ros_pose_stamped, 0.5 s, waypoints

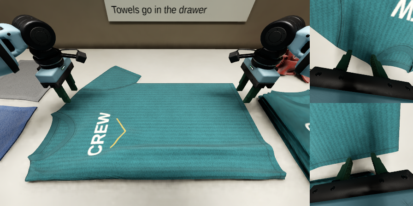R 592 -315 852, -1 1 -100, 100 0 -1, 51. L 593 300 853, -1 1 -100, -100 1 1, 50. Base. Head 0 48. Camera 222 0 1213, 67 0 -74, 0 -100 0
right_pose: {position: {x: 0.5925, y: -0.3148, z: 0.8519}, orientation: {x: -0.708, y: -0.706, z: 0.001, w: 0.005}}
right_gripper: {position: 0.0505}
left_pose: {position: {x: 0.5929, y: 0.2997, z: 0.8529}, orientation: {x: 0.703, y: -0.711, z: -0.004, w: 0.000}}
left_gripper: {position: 0.0503}
base: {forward: 0.0000, left: 0.0000, turn_left: 0.000}
head: {pan: 0.000, tilt: 0.837}

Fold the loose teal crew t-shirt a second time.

right_pose: {position: {x: 0.6046, y: -0.3142, z: 0.8255}, orientation: {x: -0.708, y: -0.706, z: 0.000, w: 0.004}}
left_pose: {position: {x: 0.6047, y: 0.2991, z: 0.8264}, orientation: {x: 0.703, y: -0.711, z: -0.003, w: -0.001}}
base: {forward: -0.0003, left: 0.0000, turn_left: 0.000}
